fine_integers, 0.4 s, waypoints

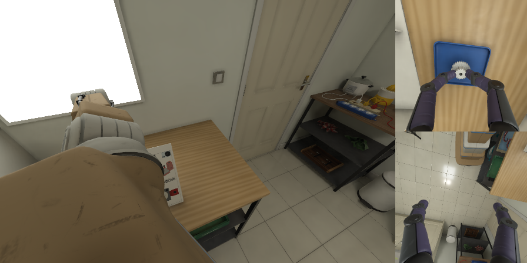R 410 -137 560, 0 0 -100, 0 100 0, 126, tips 0 -74 146, 0 74 147. L -17 739 51, 0 0 -100, 12 99 0, 14, tips 0 15 146, 0 -16 146. Base. Head 57 40. Camera 59 76 722, 41 64 -65, 84 -54 0
40967,-13738,55962,-2,-31388,47,12610,0,-7438,14612,0,7363,14674,-1664,73925,5121,-1921,-31346,-36,1425,0,1515,14585,0,-1569,14633,0,0,0,10008,7011

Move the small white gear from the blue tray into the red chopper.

40999,-13788,55954,-1,-31388,49,12610,0,-7436,14613,0,7360,14675,-2757,73373,18867,-859,-31435,50,15,0,360,14111,0,226,13929,-3,1,-1,10002,7009
